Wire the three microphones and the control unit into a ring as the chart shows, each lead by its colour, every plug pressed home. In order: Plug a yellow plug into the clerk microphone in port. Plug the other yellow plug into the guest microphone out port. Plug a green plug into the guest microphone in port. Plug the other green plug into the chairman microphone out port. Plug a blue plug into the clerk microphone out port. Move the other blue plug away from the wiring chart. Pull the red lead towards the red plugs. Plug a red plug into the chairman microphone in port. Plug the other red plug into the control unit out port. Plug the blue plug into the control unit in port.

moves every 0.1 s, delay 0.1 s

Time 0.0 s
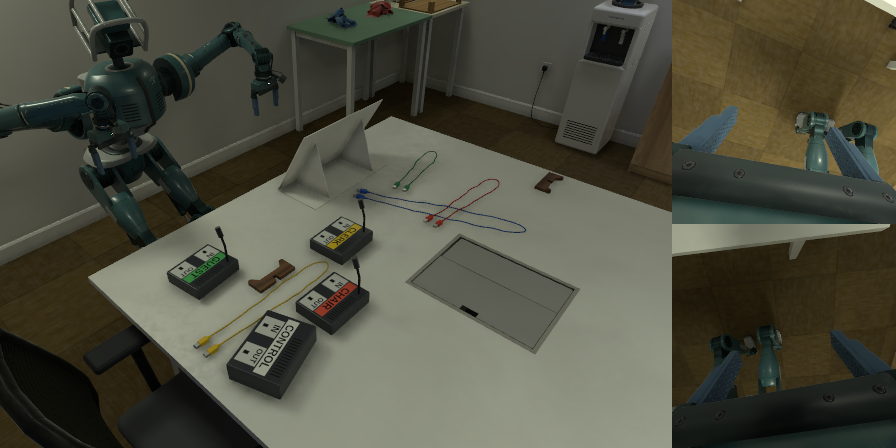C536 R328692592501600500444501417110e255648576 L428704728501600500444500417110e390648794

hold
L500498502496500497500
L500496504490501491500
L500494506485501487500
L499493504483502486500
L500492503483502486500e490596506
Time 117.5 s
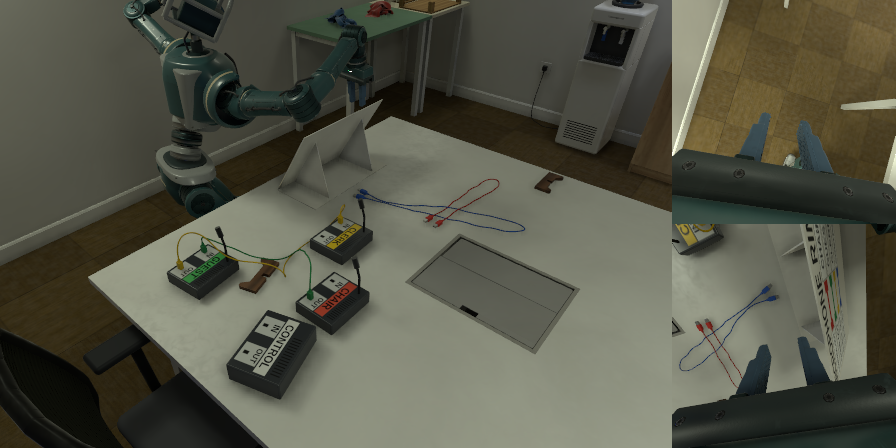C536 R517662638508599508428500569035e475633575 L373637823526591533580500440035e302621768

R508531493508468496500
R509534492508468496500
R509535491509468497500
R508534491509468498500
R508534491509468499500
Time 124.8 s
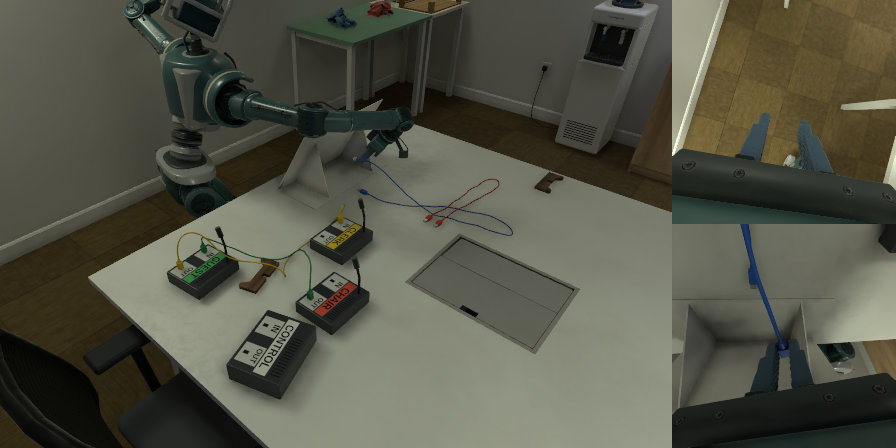C536 R521706623446580525459500409014e482649580 L373637823526591534580500440035e302621768

hold
hold
R499501500
hold
hold
hold
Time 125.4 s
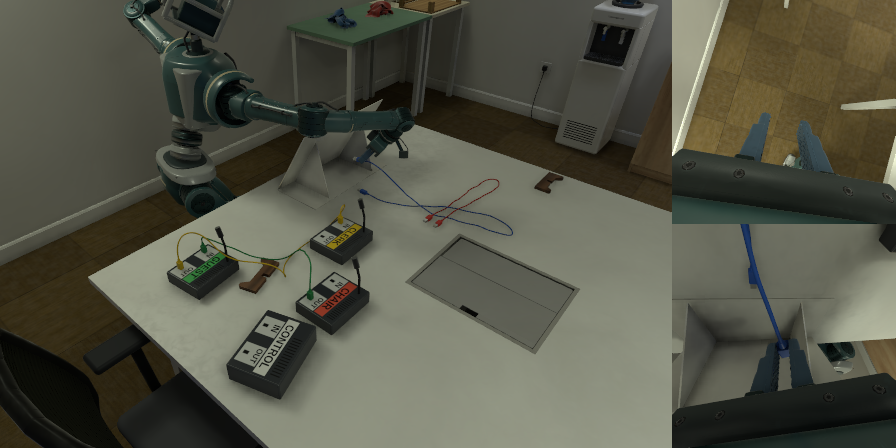C536 R521706623445580525459500409014e482649580 L373637823526591534580500440035e302621768

B499500497
B499501489
R500500500 B498502478
B498503466
B497504455
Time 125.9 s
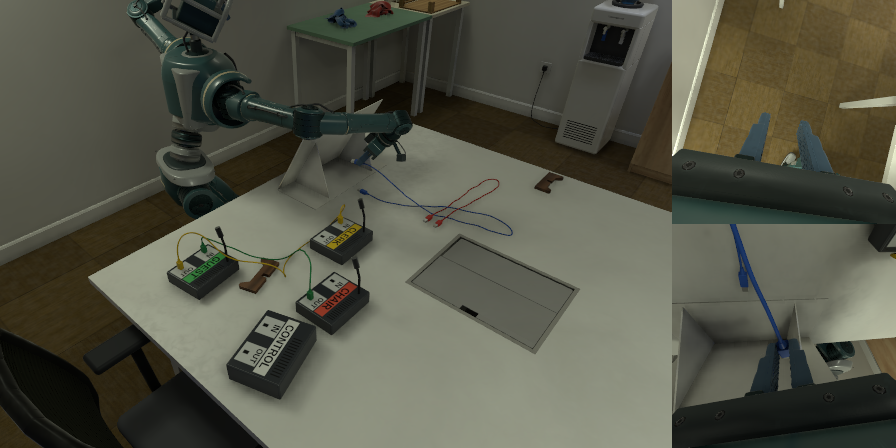C536 R517706615447580528454500411014e476649575 L381637823527591532576500435035e307621772

B496506445
B496507436
B495507429
B495507424
B495507421
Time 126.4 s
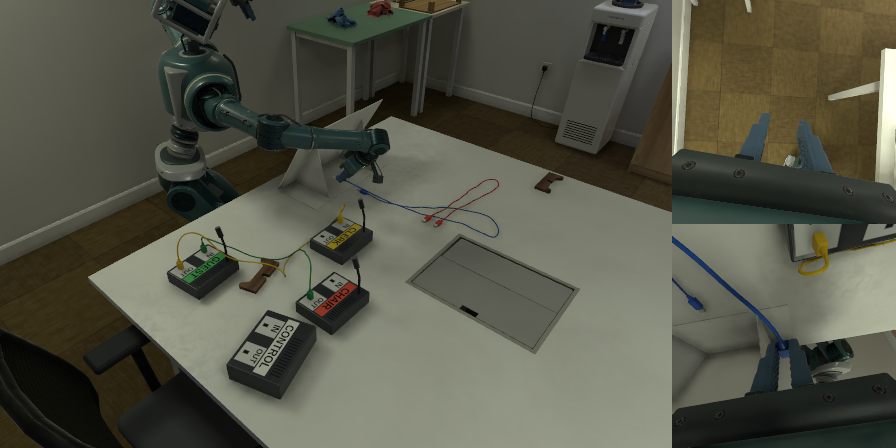C536 R500706589454580539436500423014e456649560 L410637820533591526561500421035e325621784

R500500500 B495508418
B495508418
B495508420
B495507425
B495507431
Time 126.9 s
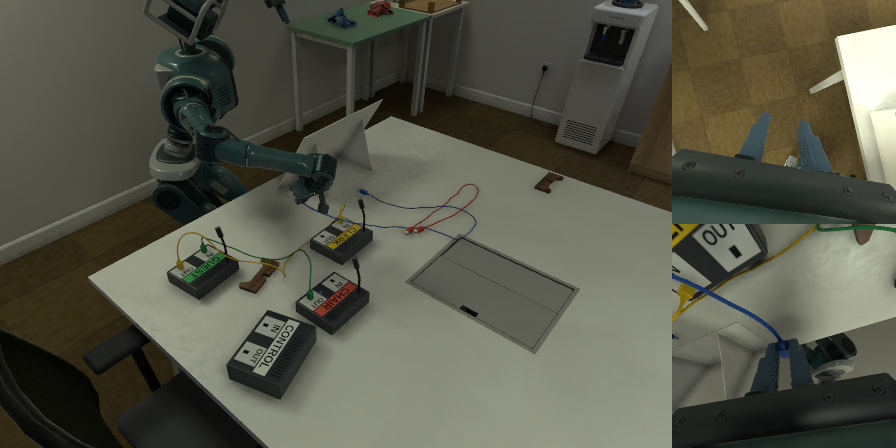C536 R468706558467580550417500445014e417649544 L449637806539591515536500407035e357621796

R500500500499499500500 B496506438
B497505446
B497504455
B497503466
B498502478
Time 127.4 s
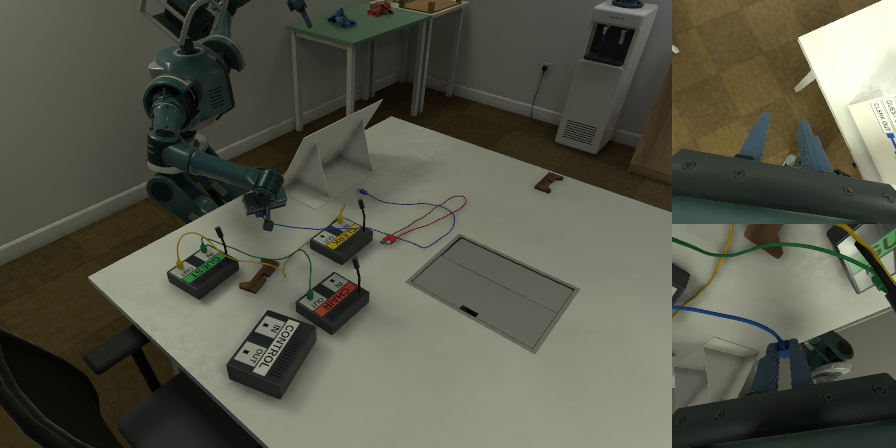C536 R442706543477580555408500462014e387649539 L473637790541591507517500401035e382621799

hold
hold
hold
hold
hold
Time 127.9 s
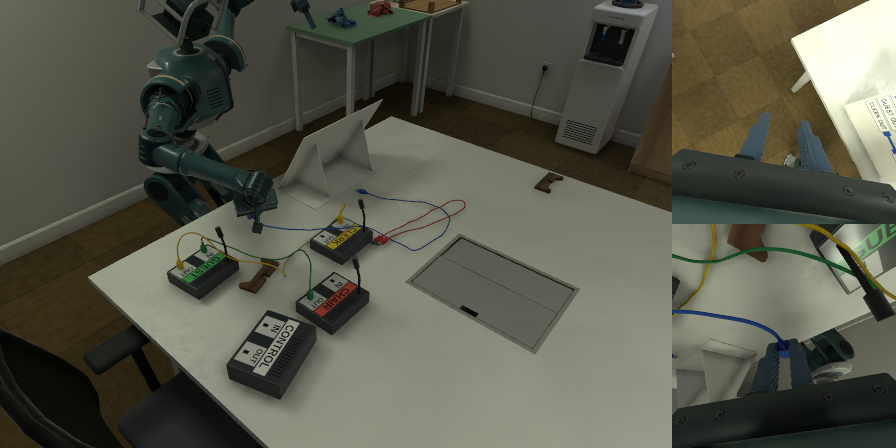C536 R438706542478580556407500464014e382649539 L475637788542591506514500401035e386621799

hold
hold
R501500500499502500500
R507502501495513499500
R513503502491524498500
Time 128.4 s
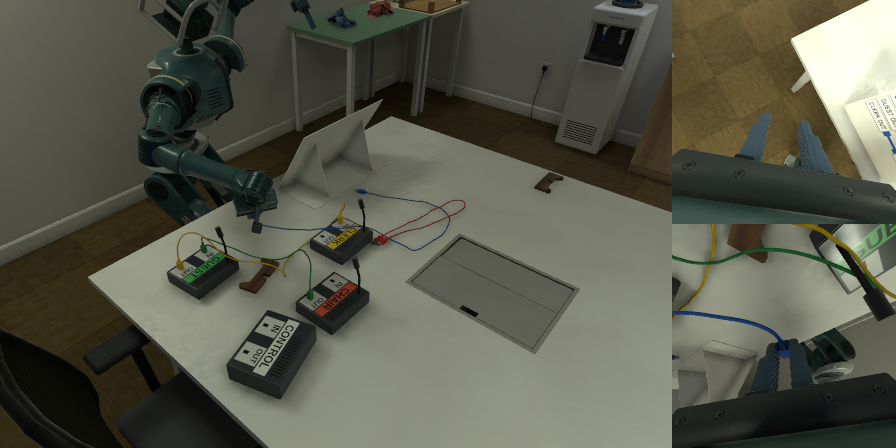C536 R439706542480581555406499467014e381649539 L475637788542591506514500401035e386621799

R515504502489530498500
R516504501489532499500
R515504500488532501500
R515504499488532502500
R514504499488532503500
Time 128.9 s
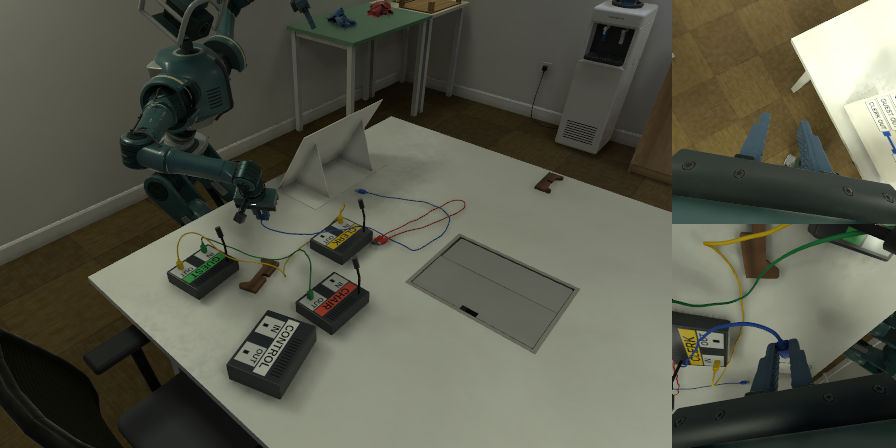C536 R447708542508591540402499520014e370649538 L475637788542591506514500401035e387621799

R512504499489532505500
R512504500490532506500
R512503500490532507500
R511503499491531508500e515493501
R510503499492531509500e519490502
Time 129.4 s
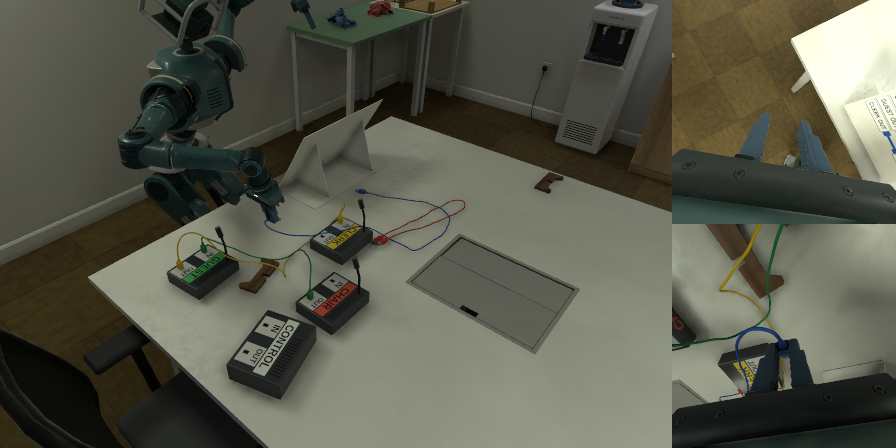C536 R453710542515598515429500570014e370649538 L475637788542591506514500401035e387621799

R509503500493532510500
R509502501494532511500
R509502501496532511500
R508503502497532512500
R508502503498532512500
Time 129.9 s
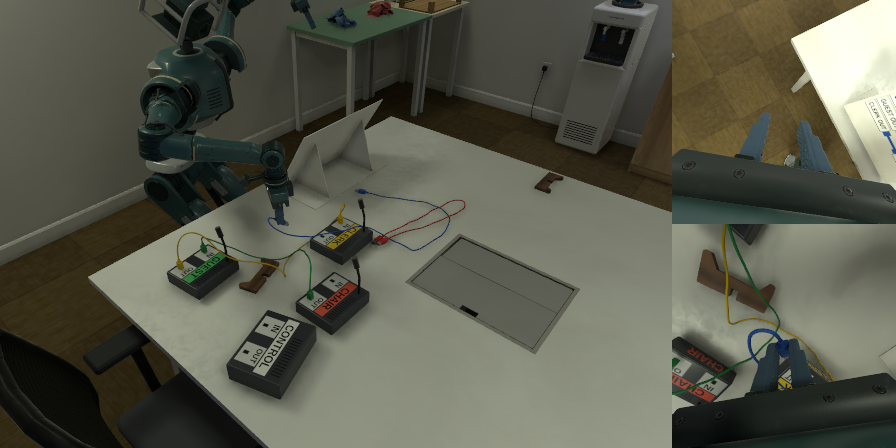C536 R458711542500600501478499598014e382645540 L475637788542591506514500401035e387621799

R509502504499531512500
R509501504501531512500
R509501505502531512500
R509501506503531511500e527501512
R510502507504531510500e526503512
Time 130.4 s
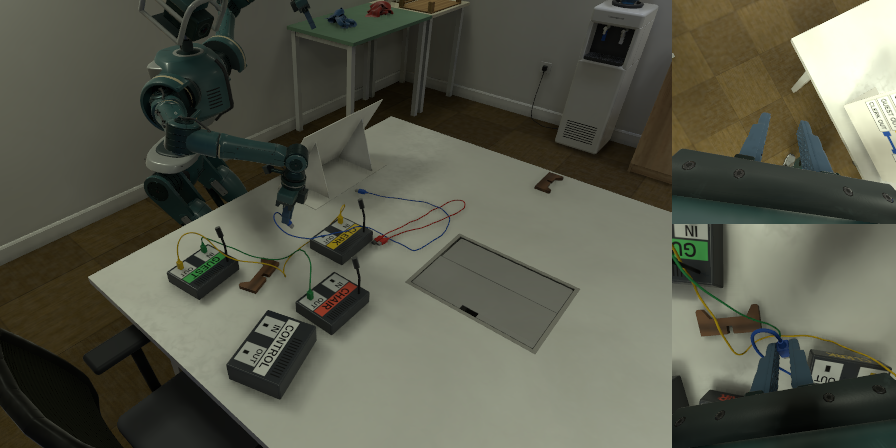C536 R463713544480598508534500594014e399644545 L475637788542591506514500401035e387621799

R511501507506531510500e524505513
R511501507508531509500
R512501507508531508500
R512501507509531507500
R513501507510531506500
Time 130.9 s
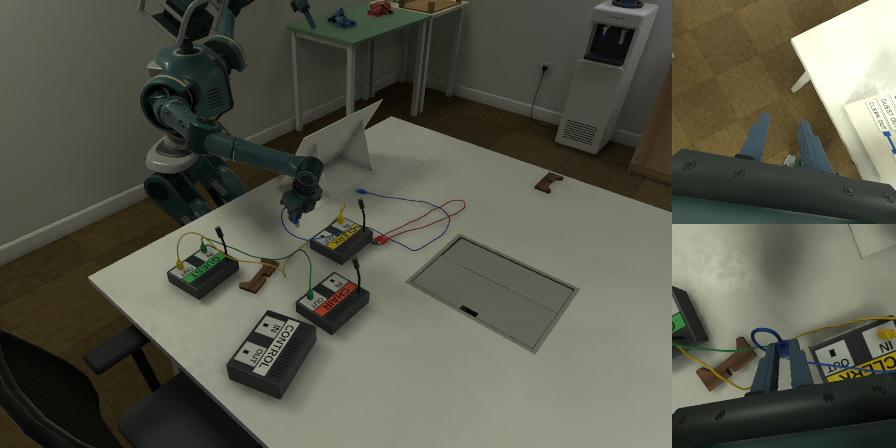C536 R469713548476591533580500560014e410647551 L475637788542591506514500401035e387621799

R514501507511531505500
R515501507511531504500
R515500506512531503500
R516500505512531501500
R517501505512531500500
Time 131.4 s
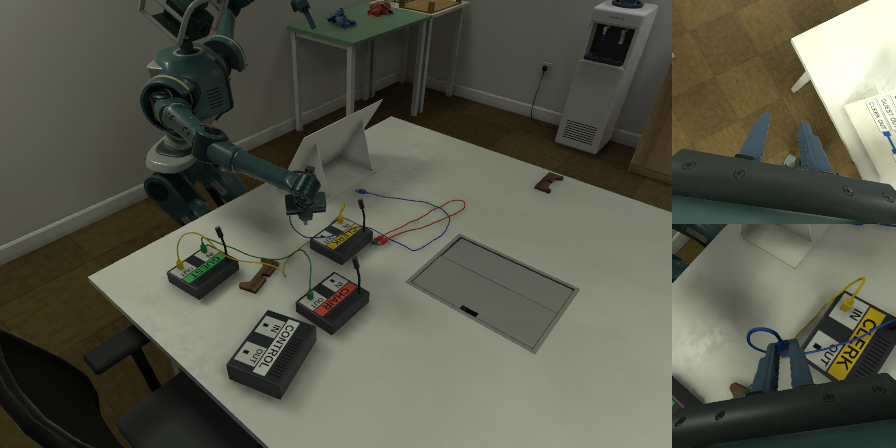C536 R476714552496580560600500507014e413654552 L475637788542591506514500401035e387621799

R517501505512531499500
R517502504512531498500
R518504503511531496500
R517508502510530495500
R513517501508524495500
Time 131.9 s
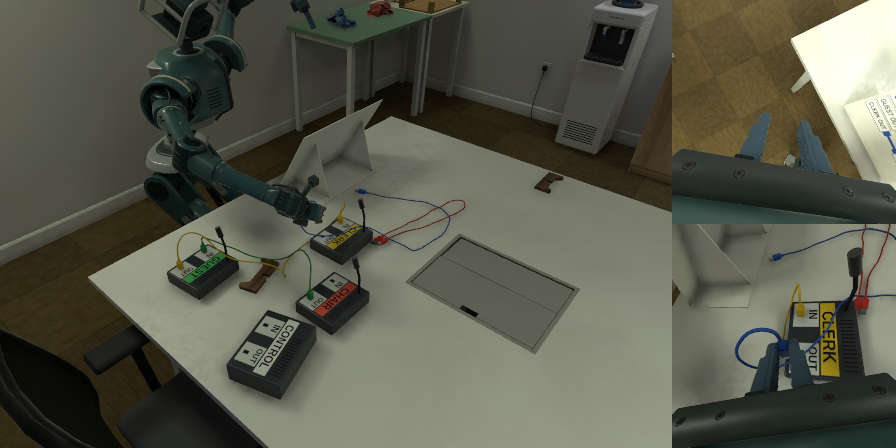C536 R485715554535566566588500453014e400658545 L475637788542591506514500401035e387621799

R508525500505515496500
R505519500502507498500e499507500
hold
hold
R499501501
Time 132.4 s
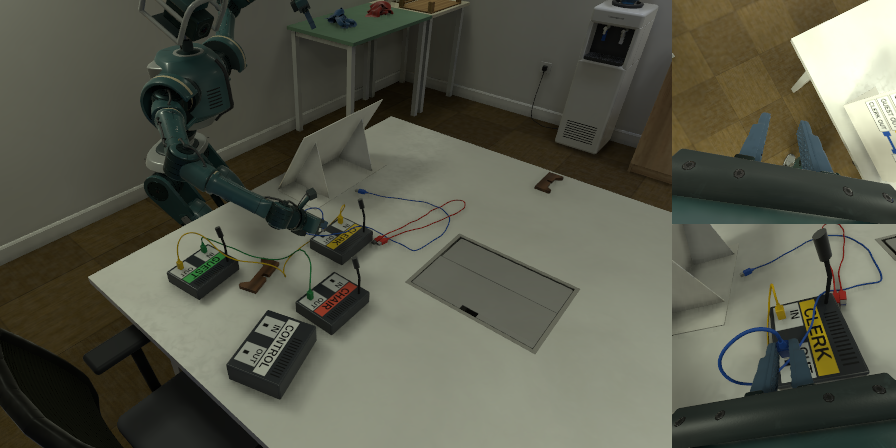C536 R488723554551560562577500437014e395661543 L475637788542591506514500401035e387621799

R499501500500500500500
R499502500
R499506500500501500500
R499511500
R499512500
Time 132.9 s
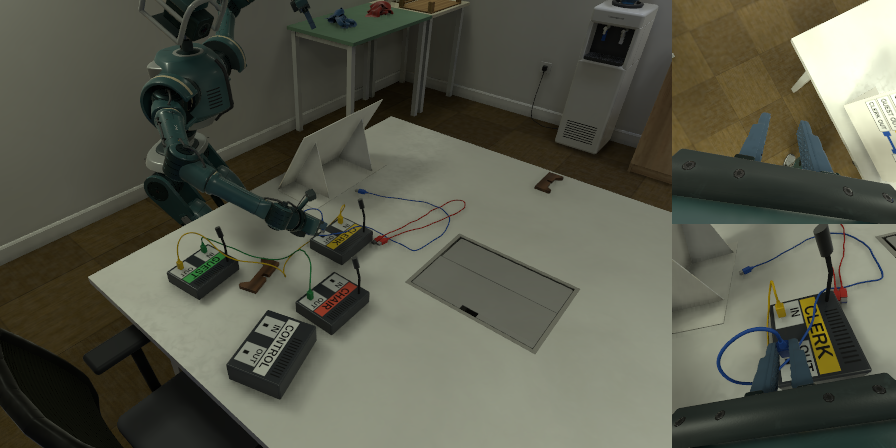C536 R488725554551560561577500436014e394662543 L475637788542591506514500401035e387621799

R499510499
R499508499
R499509499
hold
hold
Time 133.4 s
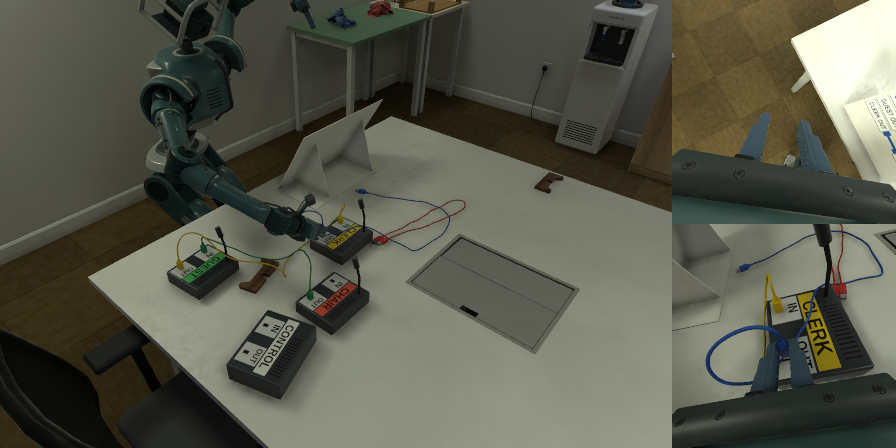C536 R488727553553559561576499436014e395664544 L475637788542591506514500401035e387621799

hold
R498504502
R497502501
R498504501
R498508500
hold
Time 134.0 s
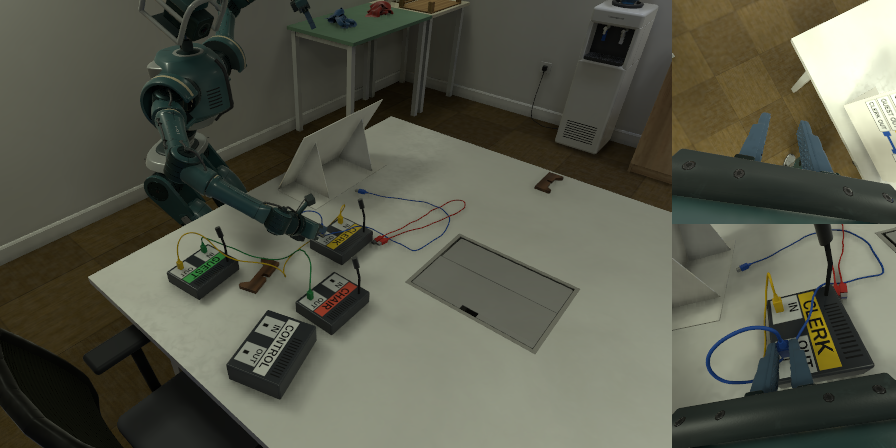C536 R488727553552560561577499436014e395664544 L475637788542591506514500401035e387621799

hold
hold
R499504503
R500500504
R500503504
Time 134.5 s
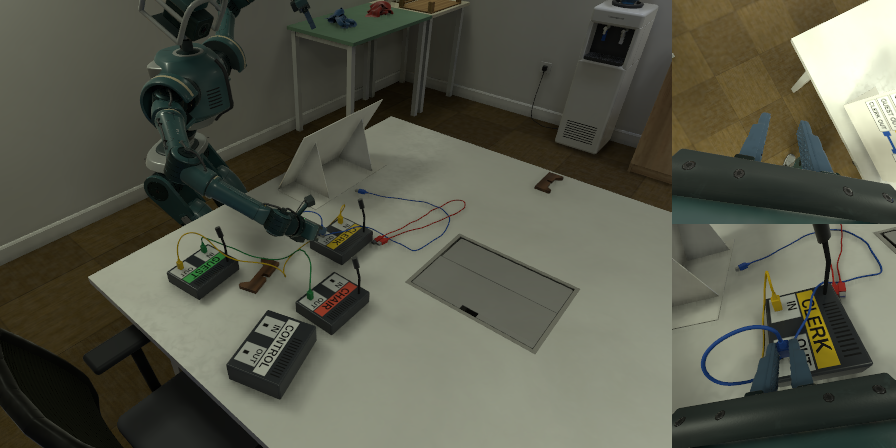C536 R488728553552560561576499435014e395664544 L475637788542591506514500401035e387621799

R500507503
R499508502
hold
hold
R497504501
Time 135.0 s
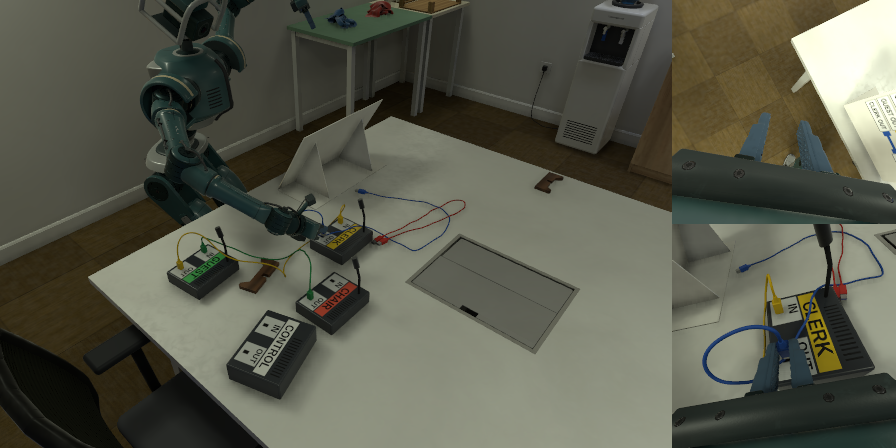C536 R488727553553559561576499436014e395664544 L475637788542591506514500401035e387621799

R496502501
R497506501
R499508500
hold
hold
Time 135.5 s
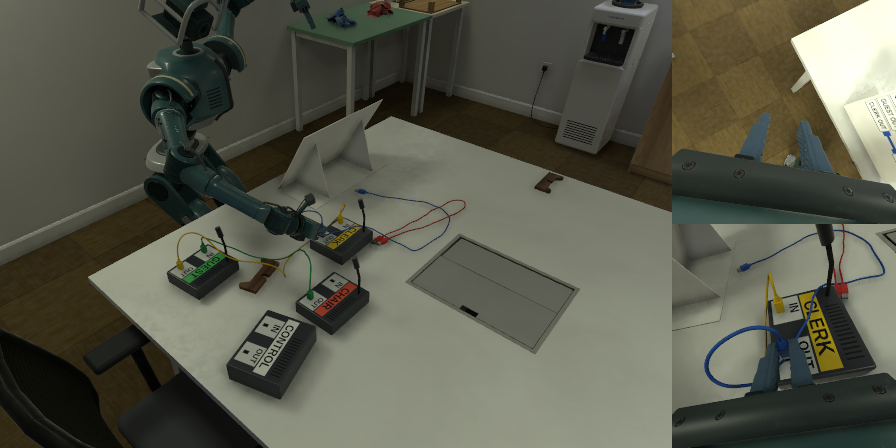C536 R488727554552559561577499436014e395664544 L475637788542591506514500401035e387621799

hold
R498504500
R499502500
R500504500
R500507500
R500508500
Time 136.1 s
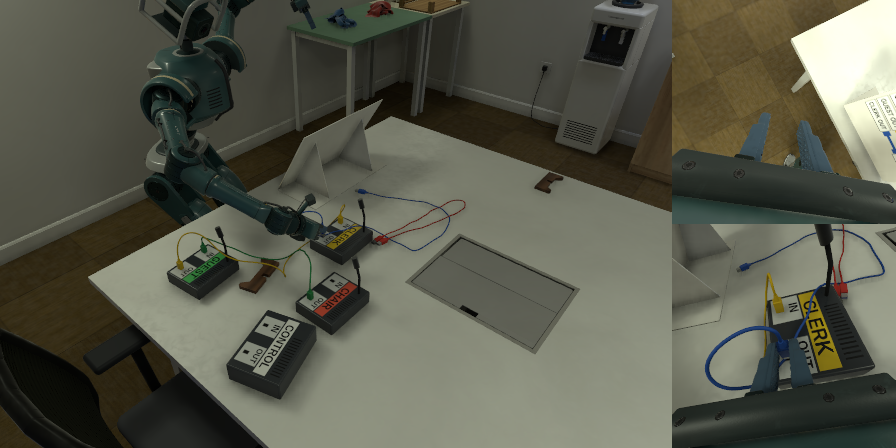C536 R488727553552560561577499436014e395664544 L475637788542591506514500401035e387621799

hold
hold
hold
R496504501
R495501500
R496505500
